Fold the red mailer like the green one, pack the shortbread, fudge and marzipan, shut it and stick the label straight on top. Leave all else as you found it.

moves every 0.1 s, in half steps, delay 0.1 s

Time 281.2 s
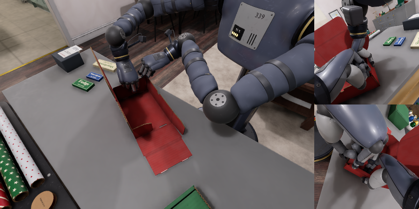C549 R470618383490598519542521412009t515533623i523557625m506558624r490543556l478541551e487566471 L483607390455589501581541542000t521456580i517451625m506456574r490460566l477461559e544582323

Rt505522492i499492497m499495498 Li500504498
Rt505518494i499494498m500497499
Rt504515495i499496498m500499499 Li501505498
Rt504513496i500497499m501500500 Li501507498
Rt504511497m500501500 Li501506498
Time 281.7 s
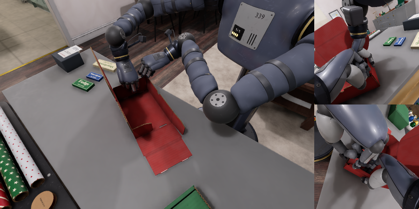C549 R470617383490598519542521412010t515533624i523557624m506558624r490543556l478541551e487566471 L483607390455589501581541542000t521456580i517451625m506456574r490460566l477461559e544582323

Rt503510497i500498499
Rt503509497m500499499
Rt501508498
Rt501507498m500499500 Li501505498
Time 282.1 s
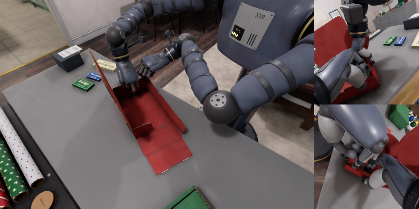C549 R470618383490598519542521412009t515532624i523555624m506558623r490543556l478541551e487566471 L483607389455589500581540542000t521456580i517452625m506456574r490460566l477461559e545582323

L497530496i501506498
Rt501507498 L498504495
Rt501508498i500499500 L507482479499498493500
L524468456501498498500i500504499e509484450
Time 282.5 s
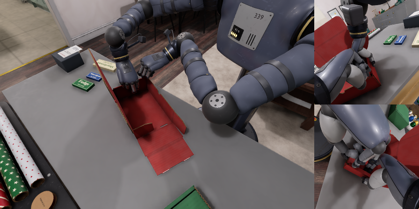C549 R470618383491598519542521412009t515533623i523556624m506558624r490543556l478541551e487566470 L483606387459591500582538543000t521456580i518456623m506456574r490460566l477461559e545582321

Rt500506499 L535466444500502500500i500499500e517484434
Ri499497500m500499500 L534474445499506497500e523484433
L527482453497514494500i499496501
Rt500505499i499496499m500498500 L527486458494524490500i499495502
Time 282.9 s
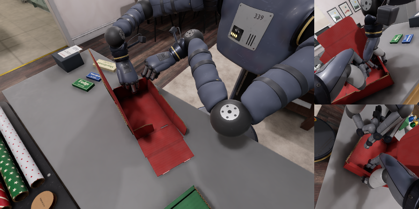C549 R470618382491598518542520412008t515534624i523556625m506558624r490543556l478541551e487566470 L489599376460592501585536538000t521457580i518456623m506456574r490460566l477461559e548578308

Rt500506499i500495499 L528486461491530488500
R502502501502500501500m500497499 L526488464491532488500i500498501
L524490468491534486500
Rt500507498i499495498m500497499 L524492468491534486500e543464432
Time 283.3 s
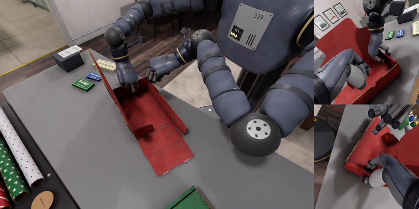C549 R470618382491598519542521412006t515535624i524555625m506557624r490543556l478541551e487566470 L495597367470595503595529513000t521456580i517452625m506456574r490460566l477461559e556572293

L523490465492534489500
R504502502i499495498 L524492463492534489500
L524496460492534489500
L522498459493534492500
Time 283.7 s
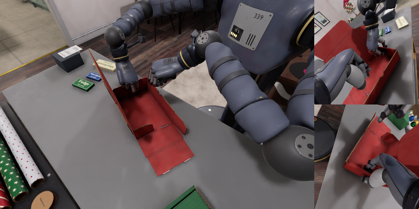C549 R470618382491598519542521412006t515535624i524555625m507556624r490543556l478541551e487566470 L500595359479598504597521486000t521456580i518452625m506456574r490460566l477461559e566565280

L522500459495532493500
L523500458494532494500
L522502455496532495500
L520504450496532498500
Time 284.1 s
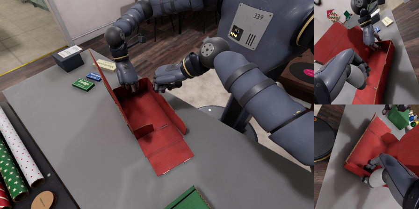C549 R470618382491598519542521412006t515535624i524555625m507556624r490543556l478541551e487566470 L505594349484599504591516462000t521456580i518452625m506456574r490460566l477461559e580560271

L521506448496532498500
L524506447495534497500
L523506444495536497500
L523506444496536498500
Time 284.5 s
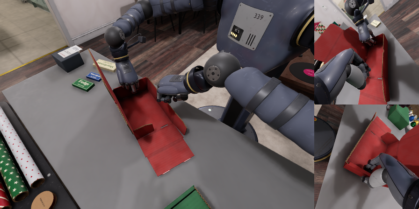C549 R470618382491598519542521412006t515535624i524555625m507556624r490543556l478541551e487566470 L509595337487599505579513440000t521456580i518452625m506456574r490460566l477461559e594556265

L523506444496534498500
L522506446496534500500
L519506460496528500500e507500499
L511504483498514499500
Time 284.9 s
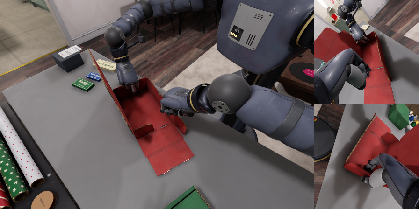C549 R470618382491598519542521412006t515534624i524555625m507556624r490543556l478541551e487566470 L514596325489599505562511422000t521456580i518452625m506456574r490460566l477461559e603555263

hold
hold
hold
Lt500500508i499491502
Lt498507527i497472504
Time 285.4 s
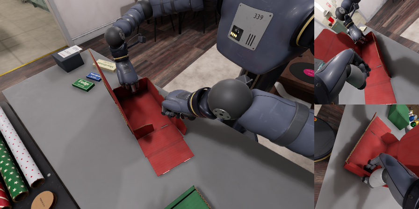C549 R470618382491598519542521412006t515534624i524555625m507556624r490543556l478541551e487566470 L514596325489599505561511421000t521456580i518452625m506456574r490460566l477461559e603555263

Lt496530542i498458503l501500500
Rt499507498i499494498m500499500 Lt495553533i499453497
Lt496548515
Lt498526501i500484496l501500500
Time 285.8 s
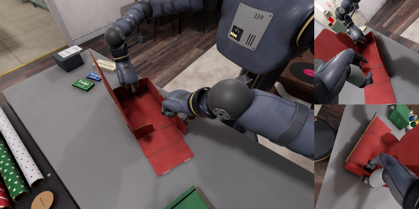C549 R470618382491598519542521412006t515534624i524555625m507556624r490543556l478541551e487566470 L514596325489599505561511421049t516494625i515404627m506456574r490460566l478461559e603555263

Lt499510498
hold
hold
hold
R502502505489500494500t500505499i499496499 L470514513488506505500t500491501i500504501
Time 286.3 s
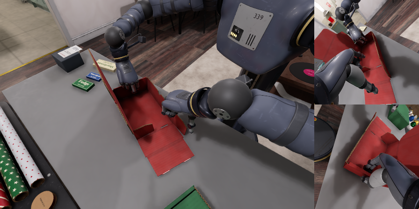C549 R470618382491598519542521412006t515534624i524555625m507556625r490543556l478541551e487566470 L514596325489599505561511421071t515512623i515394624m506456574r490460566l479461559e603555263

R502502508478498490500t500502500i500499500m500499500 L438526526477512508500t500485501i500511501
R499504511474498489500t500499500i500501500m500501500 L429532527475512509500t500492501i500512501
R501506512475500487500t500498500i500502500m500502500 L434536517479510509500t500495500i500509500
R502504510477500488500m500502500 L445544497486506509500t500497500
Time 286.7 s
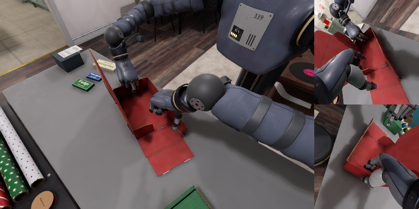C549 R470618383498600504544504410008t515534624i524556625m507557625r490543556l478541551e491569477 L501602328484598491554502416053t515500624i515407625m506456574r490460566l479461559e586556267

R502504508478500490500 L455552483494502508500t500494500i500502500m500500499r500500499
R502504505485500494500 L463552480496500507500t500499500i499500500m500501500e470524518
R502504505i500499499 L470546484497500505500i499500500m500501500r501500500
Rm500500499 L484538491t500501500i500499500m500500501
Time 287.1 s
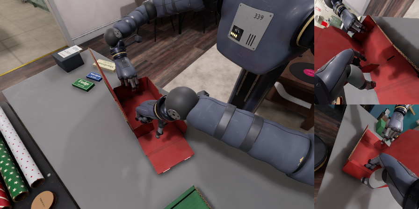C549 R470618383504599491543490411012t515531625i524558626m507559625r490543556l478541551e493571480 L490612325479597487553500415048t515496624i515409626m506457574r490460566l479461559e581561270

L498532499i501500500m500499500
Ri499498499 L507522504r499500500
Rt501501499 L512518507r499500500
Ri499497499m500499500r500499500 L514522508m500500501
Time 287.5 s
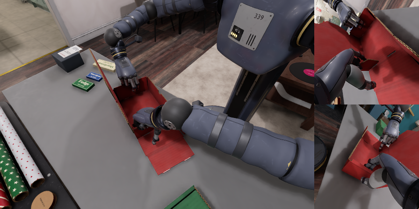C549 R471618383504599491544490411013t515531624i524559625m507560624r490543556l478541551e493571480 L489617324477597487553501415049t515497624i515409626m506456573r490460566l479461559e582563270

Rm500498500 L513522505
L510520503m500500502
Rt500503500i499499500m499500500r500497510l501498509
Rt500507498i499498499m499498499r500498508l501498507 Lm500500503
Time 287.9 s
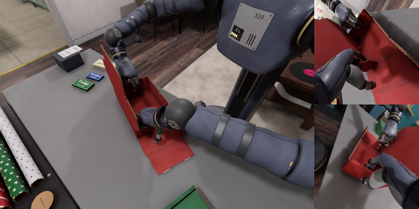C549 R471618383504599490544490411012t515531624i524558625m507559625r490542556l478541551e493571480 L491618325477596487553502415049t515497624i515409626m506456573r490460566l479461559e582564270

Rt500508498i499497499r500500503l501500502
Rt500505499i500496499m500497499r500501498 Lm499500503
Rt500503500
Rt500505499m500497499r500501498l500501498
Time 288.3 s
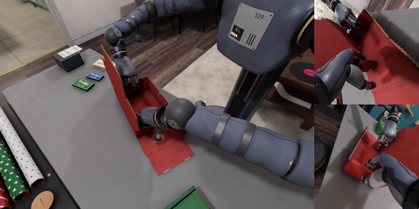C549 R471617384504599490543490411009t515534623i523558625m506559624r490541560l479540555e493570480 L490618325476596487553502415049t515497624i515409626m506457574r490460566l479461559e582564270

Rt501510497i499496498m500496498r500501498l500501498
Rr500501498l500501498 L506516501497500496500
Rt501511497i499495499m500496499r500501498l500501498
Rt501510497
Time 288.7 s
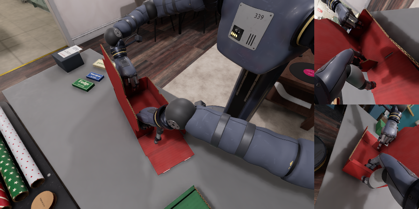C549 R471618384504599490544490411007t515535623i523556624m506557624r490543558l478542553e493570480 L490618325476596487553502415049t515497624i515409626m506457574r490460566l479461559e582564270

R502512501
R502516501501500498500l500500499
R504520502
R503524504e493508480
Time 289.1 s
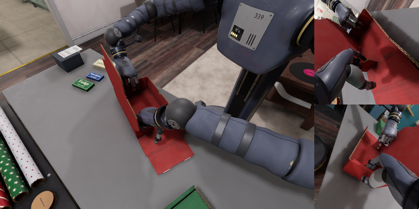C549 R471618384504599490544490411006t515535623i523555625m506556624r490544556l478542551e493571480 L491618325476596487553501415049t515497624i515409626m506457574r490460566l479461559e582564270

R503530504e493508480
R504534505 Lm500499502
R503538506t501511497
R503540506
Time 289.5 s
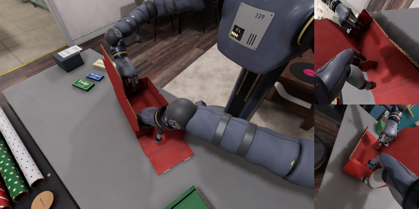C549 R471618384502599489544490411005t515534624i523554625m506555624r490544556l478542551e493570481 L491618325476596487553501415049t515497624i515409626m506456575r490460566l479461559e582564270

R502542508 Lm500500502
hold
hold
Lm500500501
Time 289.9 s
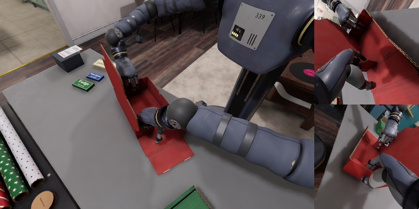C549 R470618383501599489544490411005t515534624i523554624m506555624r490544555l478542551e493570481 L491618325476596487553501415049t515497624i515409626m506456575r490460566l479461559e582564270

hold
hold
hold
hold
